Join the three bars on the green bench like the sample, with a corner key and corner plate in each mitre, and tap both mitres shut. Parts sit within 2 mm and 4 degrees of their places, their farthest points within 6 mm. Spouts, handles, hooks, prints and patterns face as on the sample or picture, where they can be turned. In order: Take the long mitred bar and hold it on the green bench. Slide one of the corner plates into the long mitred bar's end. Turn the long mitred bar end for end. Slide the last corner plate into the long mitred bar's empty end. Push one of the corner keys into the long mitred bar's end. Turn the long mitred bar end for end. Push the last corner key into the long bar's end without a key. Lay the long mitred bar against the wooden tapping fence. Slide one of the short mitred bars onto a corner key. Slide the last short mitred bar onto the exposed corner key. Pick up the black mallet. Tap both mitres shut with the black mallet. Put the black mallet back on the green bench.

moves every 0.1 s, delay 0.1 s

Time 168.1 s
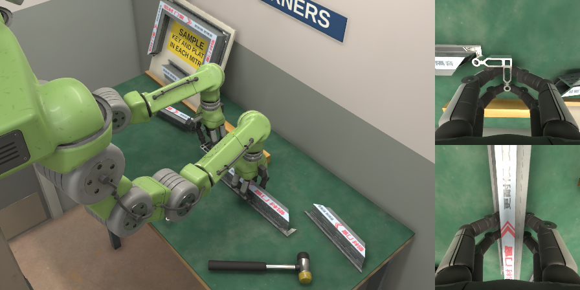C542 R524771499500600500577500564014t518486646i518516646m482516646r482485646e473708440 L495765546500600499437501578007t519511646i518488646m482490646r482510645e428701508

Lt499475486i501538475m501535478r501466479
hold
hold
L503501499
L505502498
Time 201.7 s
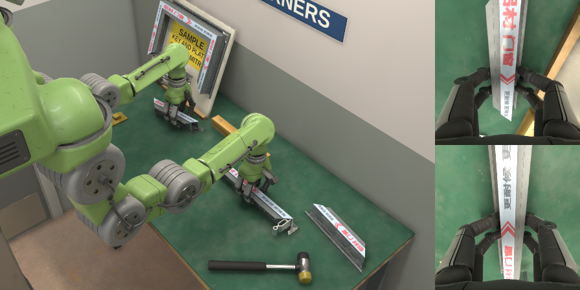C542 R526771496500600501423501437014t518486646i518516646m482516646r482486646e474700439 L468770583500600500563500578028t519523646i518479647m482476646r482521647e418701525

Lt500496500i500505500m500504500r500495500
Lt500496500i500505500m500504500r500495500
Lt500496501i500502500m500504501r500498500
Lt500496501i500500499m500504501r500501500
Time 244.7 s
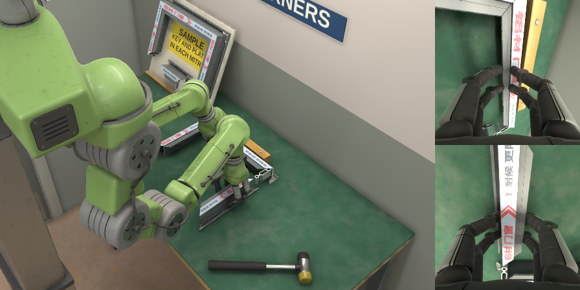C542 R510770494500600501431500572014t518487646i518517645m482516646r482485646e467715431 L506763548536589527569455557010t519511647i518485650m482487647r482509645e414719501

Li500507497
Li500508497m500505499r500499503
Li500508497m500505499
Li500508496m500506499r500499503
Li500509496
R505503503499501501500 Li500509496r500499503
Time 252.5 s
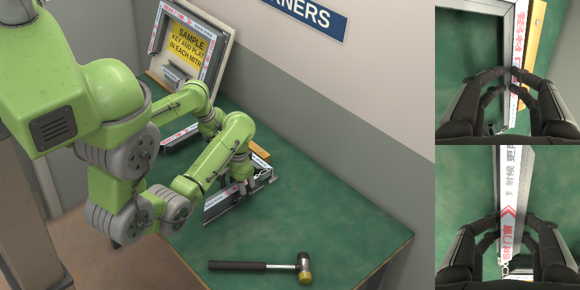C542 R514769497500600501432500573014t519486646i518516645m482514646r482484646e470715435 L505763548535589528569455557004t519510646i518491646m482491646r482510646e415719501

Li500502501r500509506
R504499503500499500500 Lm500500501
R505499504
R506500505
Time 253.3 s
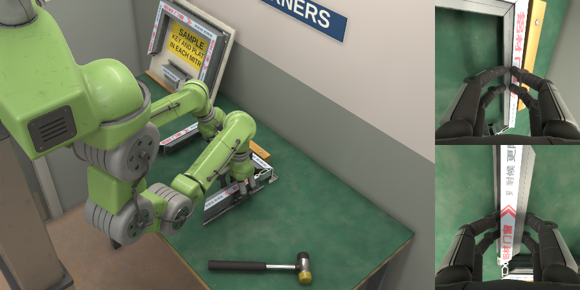C542 R514769497500600500432500573014t519486646i518516645m482514646r482484646e471714436 L505763548536589527569455557004t519510646i518491646m482491647r482510647e415719501

hold
Li500501501m500499500
Li500500501
R507501506 L501520502r500510504
R508502507 L500520501
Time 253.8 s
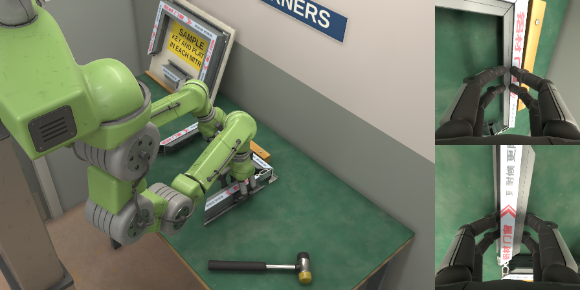C542 R514770497500600500432500573014t519486646i518516645m482514646r482484646e471714436 L506763548536589527569455557004t519510646i518490646m482490646r482510647e415719501

R509503508 Lr500510504
R510503508
Rm500465479r500537478
Lt500499500r500506504
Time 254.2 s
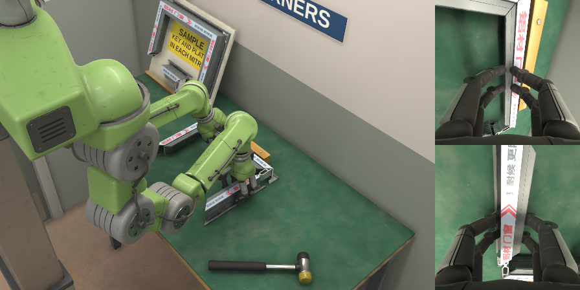C542 R515770498500600500432500573014t520486646i518516645m482514646r482484646e472714436 L505763547536589528569455557005t519511646i518490647m482489646r482514647e414719501

Li500500499
Lt500499501r500505504
Lr500505504
Lr500504504
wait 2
Lr500503503
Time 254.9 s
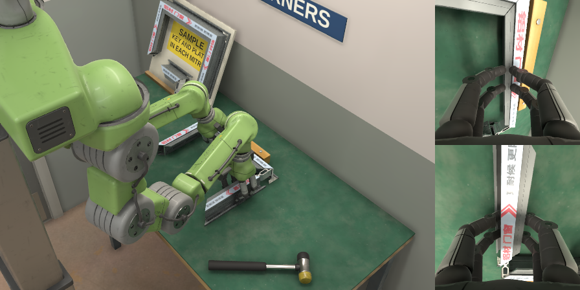C542 R515770498500600500432500573014t520486646i518517645m482514646r482484646e472714437 L505763547536589528568454557004t519510647i518490647m482489646r482513647e414719501

R510502509
R513502511
R516501514500498499500 Lt499501500r500502503
R518501515
R518501515501497499500
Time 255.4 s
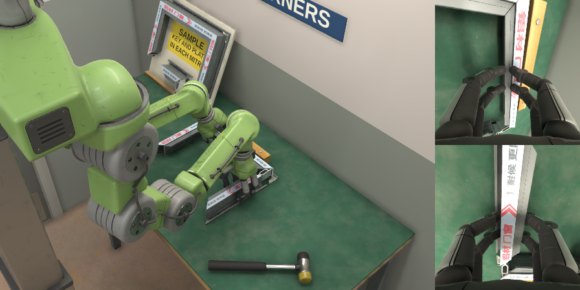C542 R516770499499600499431500573014t520486646i518517645m482514645r482483646e473714438 L505763547536589528568454557005t518510647i518490647m482489646r482513647e414719501

R518501515 Lr500501503
R517500514501497499500 Lt501500500
R514500512
Lr500501503
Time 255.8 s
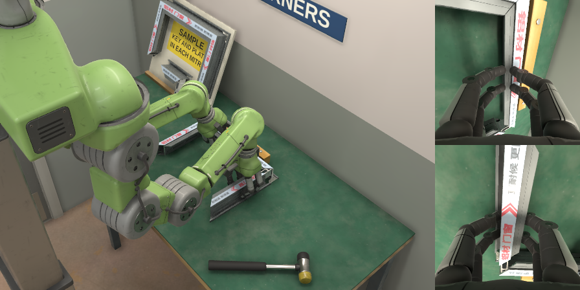C542 R519770501499600500430500572014t520487646i518517645m482513645r482483646e476713441 L505763548536589528568454557005t518511647i518489647m482489646r482512647e414719501

Lr500501503
hold
R510500509 Lr500500502
R514500512501498499500
R517500514501497499500
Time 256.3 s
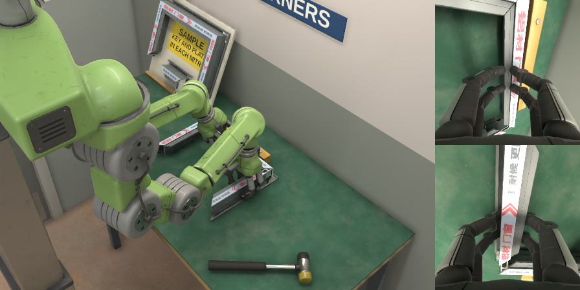C542 R520770502499600500430500571014t520487646i518517645m482513645r482483646e476713442 L505763548536589528568454557006t519511647i518489647m482489646r482512647e414719501

R519500516
R519500516501497499500 Lr500499502
R519500516501497499500
R518500516501497499500
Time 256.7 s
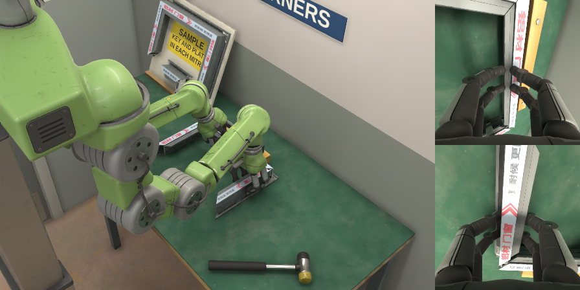C542 R523770505499600500429500570014t520487646i518517645m482513645r482483646e479711445 L505763548536589528568454557006t519511647i518489647m482489646r482512647e414719501

Lr500498502
R512500511 Li500501500
hold
Lr500498502
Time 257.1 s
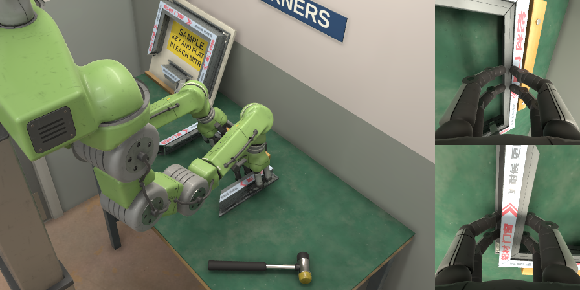C542 R525770506499600500428500570014t520487646i518517645m482513645r482483646e481710447 L505763548536589528568454557006t519511647i518489647m482489647r482512647e414719501

R509500509 L500517502t500503500i500498500m500497500r500501502
R506499507 L499509501t500509500i500491500m500491500r500508502
R504499505 L498501501498499505500t500513500i500484499m500487500r500514501
R501499503 L499495501495499508500i500488500r500515501
R499499501501498499500t499518492i500474488m500475488r500528487 L500489501492500511500i500494500m500494500r500513500
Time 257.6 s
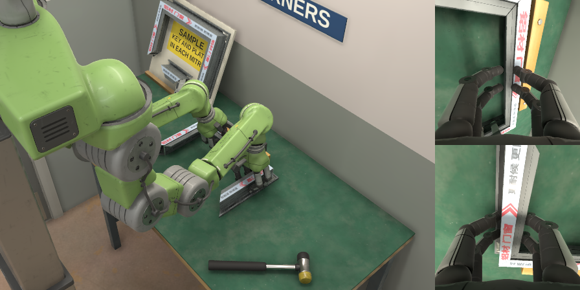C542 R525770506499600500428500570014t520487646i518517645m482513645r482483646e480711446 L505763547534590527569457558021t519519647i518482647m482482646r482518648e414719501

R498499501t500506498i500492497m500492497r500509497 L499486500490500513500r500503499
Rt500499500i500501500m500501500r500499500 L497486499490500513500r500498498
Rt500499500i500501500 L497486498489500513500r500496499
Rt500499500i500502500m500502500r500499500 L497487499489500513500
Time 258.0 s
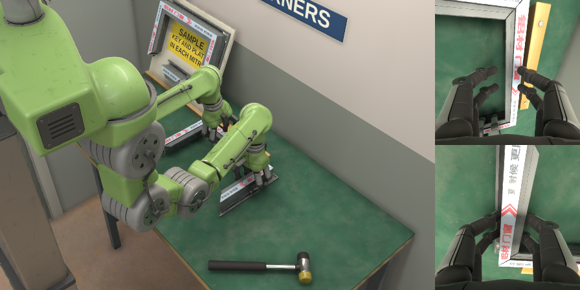C542 R525770506500600500427500569018t520484646i518519646m482514646r482480647e479711445 L504758547515598512575480563032t519524647i518476646m482476647r482526647e427711508

R498499502t500499500i500502500m500502500r500499500 L498488499491500511500
R497498503t499493499i500506500m500507500r500496499 L498491499493500508500
R496496503t499486499i500512500m500513500r500489499 L498495499
R496492502t499482499i500512501m500514501r500487499 L498498500499500502500
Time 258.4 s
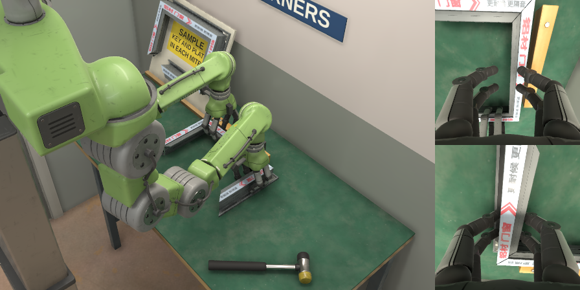C542 R525770507500600500427500568024t520481646i518521646m482517646r482477647e478711445 L503754546502600501577498564032t519524647i518476646m482476647r482524647e434705512

R497482500t499490501i500507501m500511501r500488499
R499473497500498500500t499497501r500497500
R502470492500493500500i500501500r500502500
R504473484500486500500t500502500i500496500m500496500
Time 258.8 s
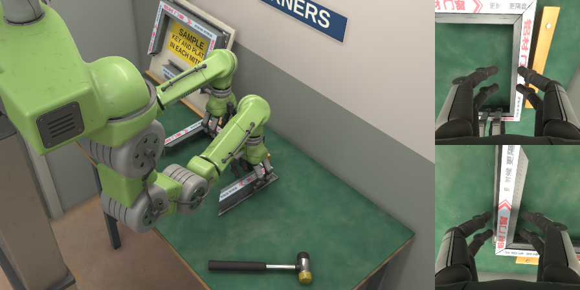C542 R524761507500600501425499566049t518467647i518532647m482531647r482465646e478708444 L503753546500600500577500564032t519524647i518476646m482476647r482524647e435704512

R507485469499473500500t500505500i500495500m500495500r500507501
R510495456499461500500t500505500i500495500m500495500r500504500
R512500450499455500500t500505500i500496500m500497500r500505500
R512501449499454500500t500501500i500499500m500499500r500502500
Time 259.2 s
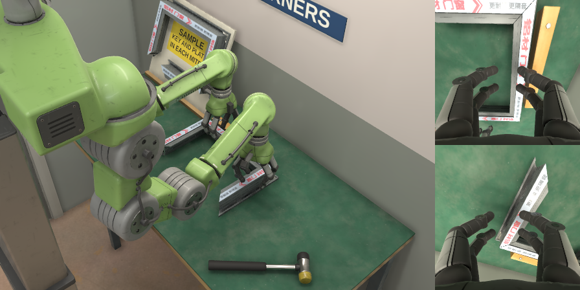C542 R527755495500600501407500536040t518471647i518528647m482527647r482470647e476707438 L503753547500600500577500564032t519524647i518476646m482476647r482524647e435704512

R512502449499454500500t500507499i500490498m500490498r500510498
R512502450499453500500t500502500i500499500m500499500r500502500
R512501450499453500500t500505499i500493499m500494499r500506499
R511501450499454500500t500499501i500503501m500504501r500499501
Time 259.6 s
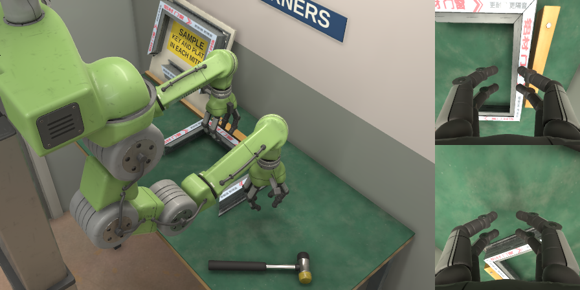C542 R533755474500600501405500468029t518476646i518522646m482521646r482476646e472705427 L503753546500600500577500564032t519524647i518476646m482476647r482524647e435704512

R511501450499454500500r500499501
R511501451500454500500 L499499499
R512501452500455499500t500499500i500502500
R511501455499458499500e497498493
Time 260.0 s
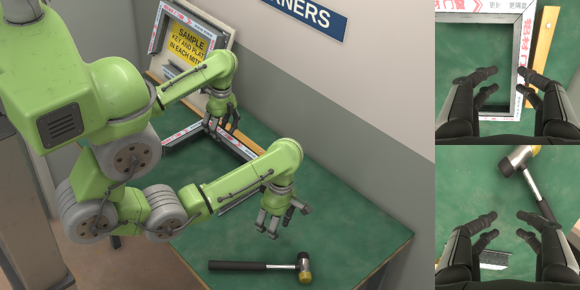C542 R538756450499600501453500412032t518475647i518524647m482524647r482476647e468701420 L503753546500600500577500564032t519524647i518476646m482476647r482524647e435704512

R508500464499467499500i500501500
R505500476499477500500
R502500488499488500500
hold
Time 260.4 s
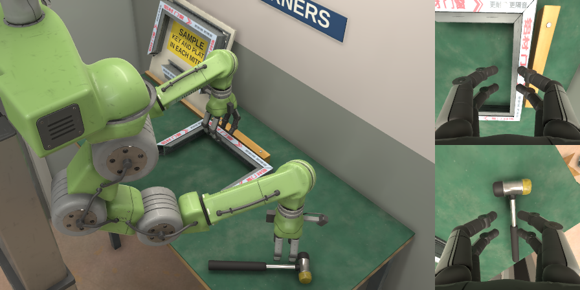C542 R542756437499600500493500400034t518475647i518525647m482525647r482475647e467700418 L503753546500600500577500564032t519524647i518476646m482476647r482524647e435704512

hold
hold
hold
hold
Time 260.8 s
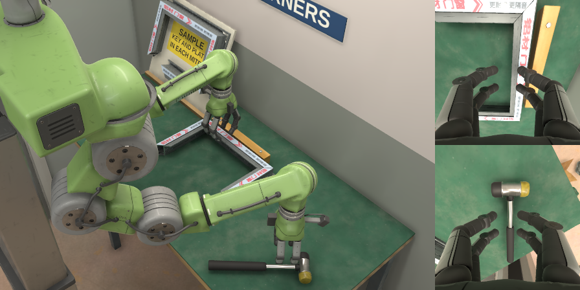C542 R542756436499600500496500400034t518475647i518525647m482525647r482475647e467700418 L503753546500600500577500564032t519524647i518476646m482476647r482524647e435704512

L498499498
R498499499 L496498497
hold
hold
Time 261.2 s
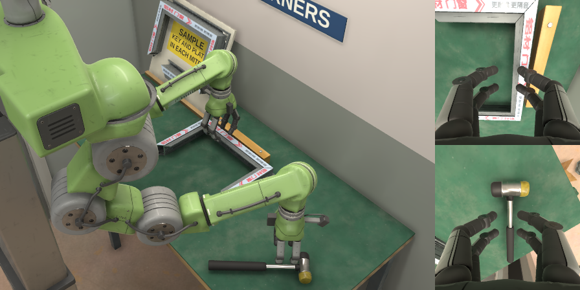C542 R542756436499600500496500400034t518475647i518525647m482525647r482475647e467700418 L502753545500600500577500564032t519524647i518476646m482476647r482524647e434704512

L499499500
hold
hold
R500506498
R501515496
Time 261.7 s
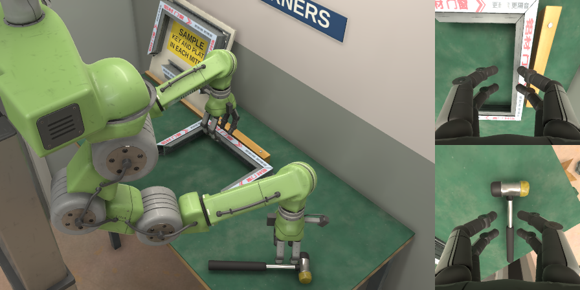C542 R542757436499600500496500400034t518475647i518525647m482525647r482475647e467700418 L502753546500600500577500564032t519524647i518476646m482476647r482524647e434704512

R501520495500500499500
R501520496
R500519498
R499519499
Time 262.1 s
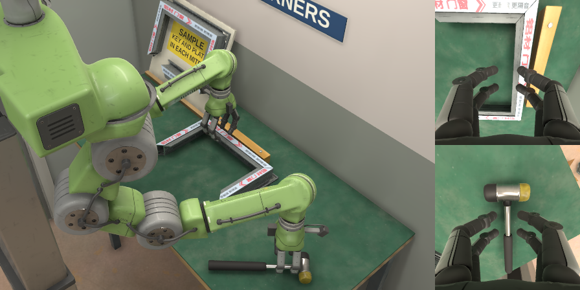C542 R543766434500600499496499400034t518475647i518525647m482525647r482475647e467704418 L502753545500600500577500564032t519524647i518476646m482476647r482524647e434704512

R499515500
R499510500
R499505500
hold
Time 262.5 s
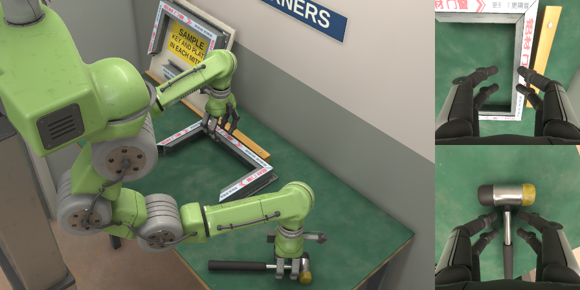C542 R543771434500600499496499400034t518475647i518525647m482525647r482475647e467706418 L502753546500600500577500564032t519524647i518476646m482476647r482524647e434704512

hold
Rt500502500i500499500m500499500r500502500
Rt500506500i500495500m500495500r500505500
Rr500505500
Rt500506500i500495500m500495500r500505500
Rt500506500i500495500m500495500r500505500
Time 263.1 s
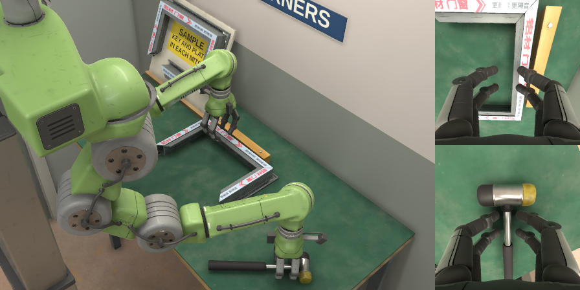C542 R543771434500600500496500400026t518480647i518521647m482522647r482479647e467706418 L502753546500600500577500564032t519524647i518476646m482476647r482524647e434704512

Rt500506500i500495500m500495500r500505500
Rt500506500i500495500m500495500r500505500
Rt500506500i500495500m500495500r500506500
Rt500501500i500495500m500495500r500506500
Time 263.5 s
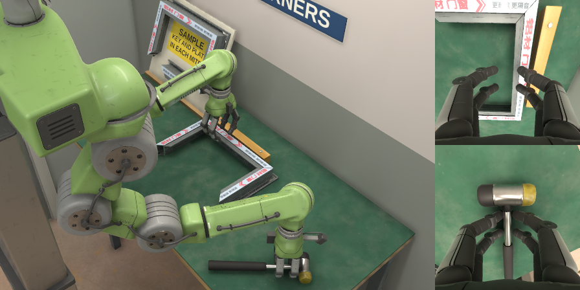C542 R543771434500600500496500400012t518487647i518515647m482515647r482485647e467706418 L502753546500600500577500564032t519524647i518476646m482476647r482524647e434704512

Ri500499500m500498500r500506500
Rt500505498i500495498m500496498r500504498
Rt500516493i500481491m500481491r500518491
Rt500525487i500468482m500468482r500531481
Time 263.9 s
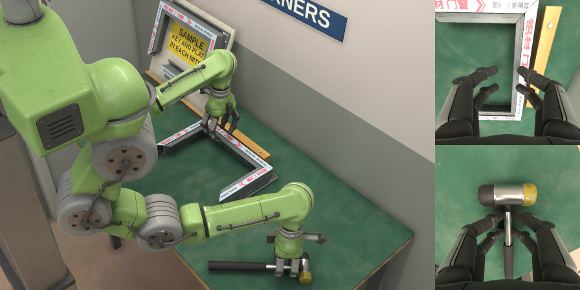C542 R543771434500600500496500400010t518488647i518514647m482514647r482488647e467706418 L502753546500600500577500564032t519524647i518476646m482476647r482524647e434704512

Rt500528484i500463477m500463477r500536476
Rr500535477
Rt500526485
Rr500534478
hold
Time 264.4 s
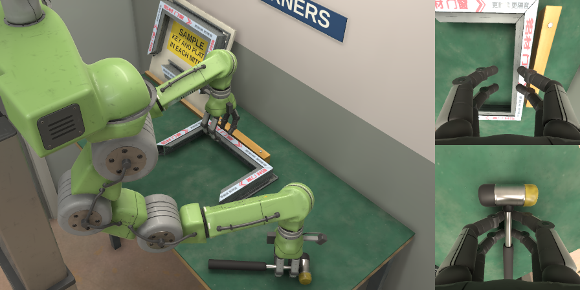C542 R543772434500600500496500400006t518491646i518513646m482512646r482490646e467706418 L502753545500600500577500564032t519524647i518476646m482476647r482524647e434704512

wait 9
R499497500
hold
hold
hold
R498494500
R498488500
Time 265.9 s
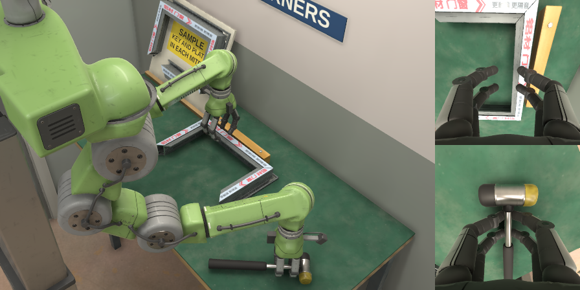C542 R543771434500600500496500400006t518491646i518513646m482512646r482490646e467706418 L502753545500600500577500564032t519524647i518476646m482476647r482524647e434704512

R499483500
R499478500
R499473500
R499470500
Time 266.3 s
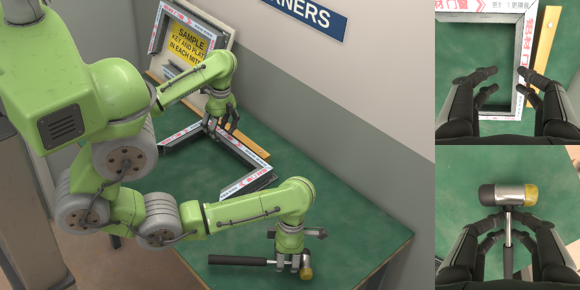C542 R543765434500600500496500400006t518491646i518513646m482512646r482490646e467704418 L502753545500600500577500564032t519524647i518476646m482476647r482524647e434704512

R499474500
R499481500
R498489500
hold
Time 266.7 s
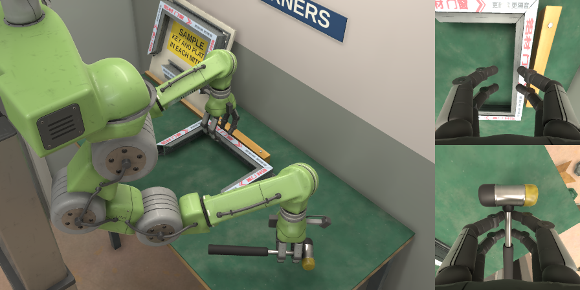C542 R543755435500600500496500400006t518491646i518513646m482512646r482490646e467700418 L502753545500600500577500564032t519524647i518476646m482476647r482524647e434704512

hold
hold
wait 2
R499499500
hold
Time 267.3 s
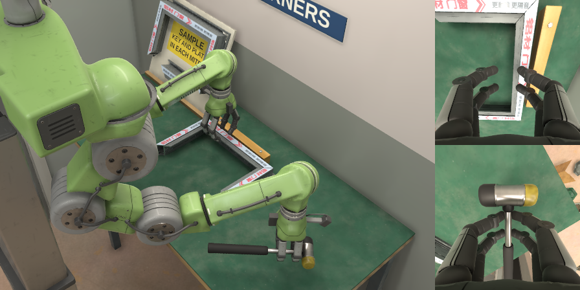C542 R543754434500600500496500400006t518491646i518513646m482512646r482490646e467700418 L502753545500600500577500564032t519524647i518476646m482476647r482524647e434704512

hold
hold
B498502500
R498499499 B491510500
B481520500
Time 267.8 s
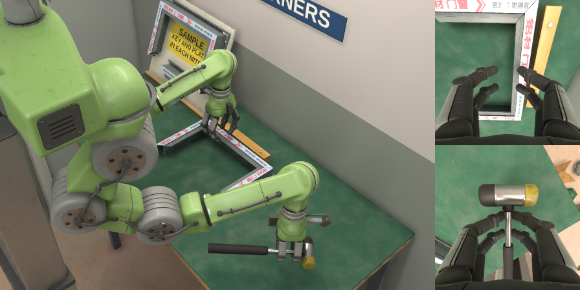C542 R543755435500600500496500400006t518491646i518513646m482512646r482490646e467700418 L502753545500600500577500564032t519524647i518476646m482476647r482524647e434704512

R494496501 B471529500
B463536500
B459541500
B457543501
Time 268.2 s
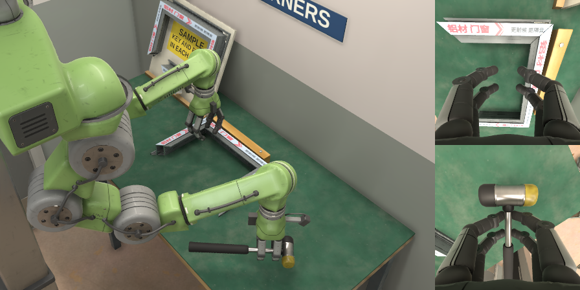C542 R527755436500600500496500400006t518491646i518513646m482512646r482490646e450700420 L487753547500600500577500564032t519524647i518476646m482476647r482524647e417704513

B458542501
B462538500
B470532500
B478523500
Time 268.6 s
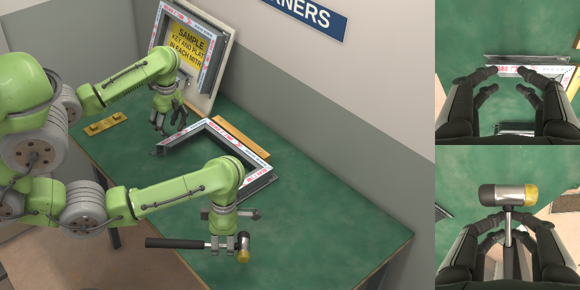C542 R500754439500600500496500400006t518491646i518513646m482512646r482490646e426700423 L460752550500600500577500564032t519524647i518476646m482476647r482524647e393704516

B487513500
hold
hold
hold
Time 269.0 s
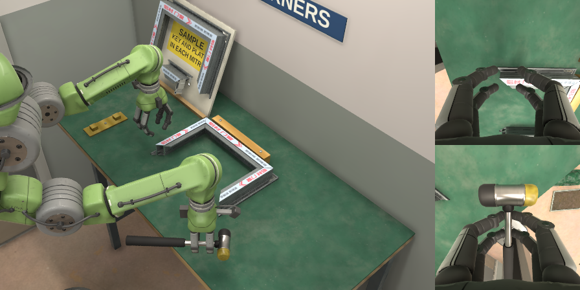C542 R491754440501600499496499400006t518491646i518513646m482512646r482490646e417700424 L450752551501600500577500564032t519524647i518476646m482476647r482524647e384704517

hold
hold
Ri500463476m500465478r500534479
hold
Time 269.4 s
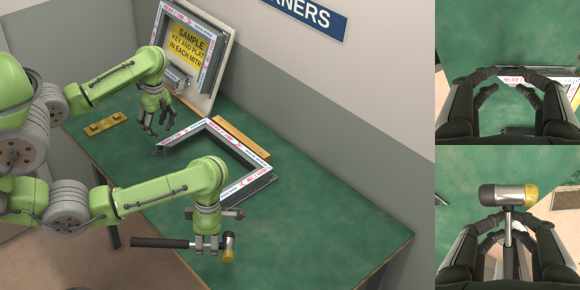C542 R493755440500600500496500400006t518491646i518513646m482512646r482490646e417700424 L453753551500600500577500564032t519524647i518476646m482476647r482524647e384704517

hold
hold
hold
R499499511500502500500 L489499504500499500500
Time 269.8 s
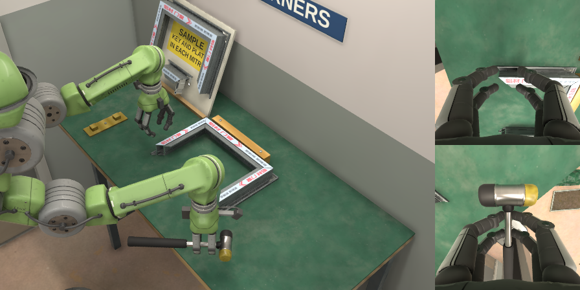C542 R492754440500600500496500400006t518491646i518513646m482512646r482490646e417700424 L452753551500600500577500564032t519524647i518476646m482476647r482524647e384704517

R497499524500504500500 L477499509500498500500
R494498537500507500500 L465499515500497500500
R493498545500509499500 L457500519500496500500
R491499549500509499500 L454500520500496500500
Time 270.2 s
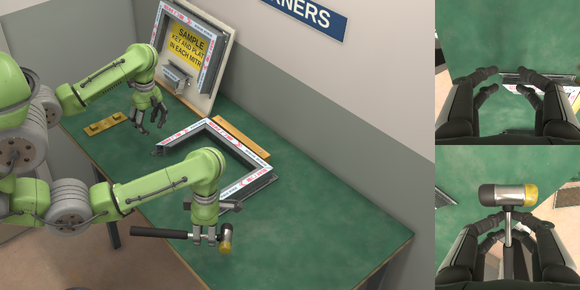C542 R492755449499600499490499400006t518491646i518513646m482512646r482490646e419701425 L444753555500600500575500566032t519524647i518476646m482476647r482524647e378706517

R488500550501510500500 L453500520500496500500
R484500550501510500500 L453499521500496501500
R480499548501511500500 L454499521500496501500
R476499546501511501500 L453500521500496501500
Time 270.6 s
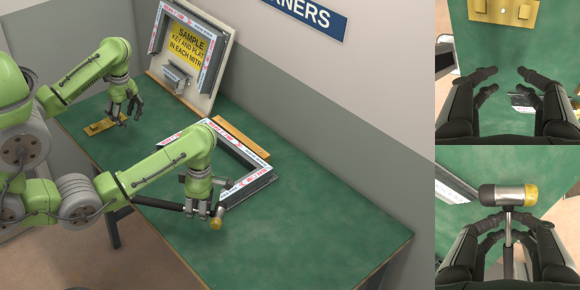C542 R487756471500600499476499403006t518491646i518513646m482512646r482490646e422703431 L424753564500600500571500571032t519524647i518476646m482476647r482524647e366709516

R473499543501511501500 L453500520500495500500
R469498541501511501500 L453500520500495500500
R466498539502510501500 L454499520500496501500
R464498537502510501500 L455499519500496501500
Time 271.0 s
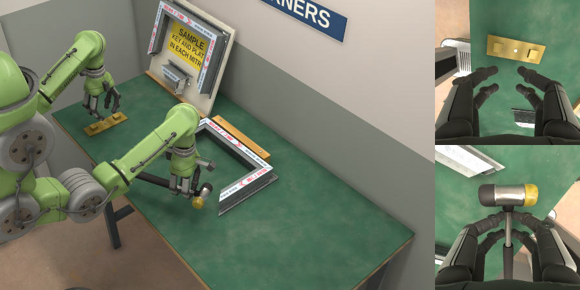C542 R474756492498600500458499409006t518491646i518513646m482512646r482490646e422705438 L402753574501600500565500576032t519524647i518476646m482476647r482524647e356710514

R462499535501511501500 L459499517500496501500
R462498535501511501500 L469500513500497501500
R462498534501511501500 L479500509
R463498534502510501500 L489499504501499501500
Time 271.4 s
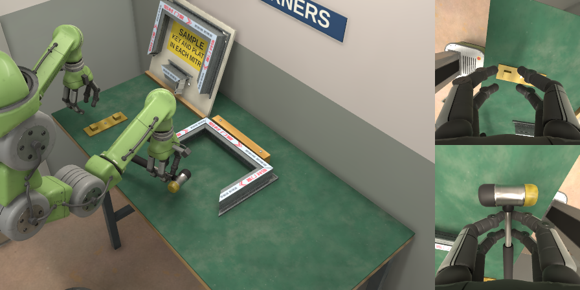C542 R460756506497600501446499416006t518491646i518513646m482512646r482490646e420706442 L388753581500600499562500579032t519524647i518476646m482476647r482524647e353710515

R463498534502510501500 L496499500
R463498534502511502500
R463498534502511502500
R464500533501510501500
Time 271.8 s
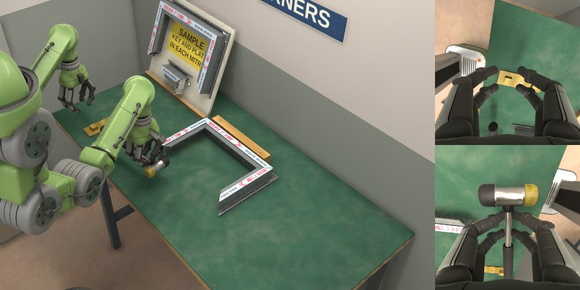C542 R442756523496600503432500427006t518491646i518513646m482512646r482490646e417707451 L385753582500600500561500579032t519524647i518476646m482476647r482524647e353711515

R466504530501509501500
R475513521502507501500
R486521512502504500500
R495522504501502500500
